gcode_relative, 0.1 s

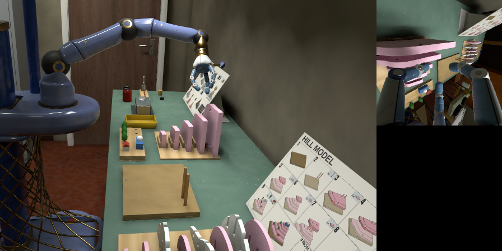R 675 -120 270, 0 -67 -74, -51 -64 57, 47, tips 0 -31 146, 27 15 146, -27 16 146. Base. Camera 305 -1415 617, 22 91 -36, 98 -20 9

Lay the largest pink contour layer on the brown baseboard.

M100 (base) 3.1 11.6 0.0
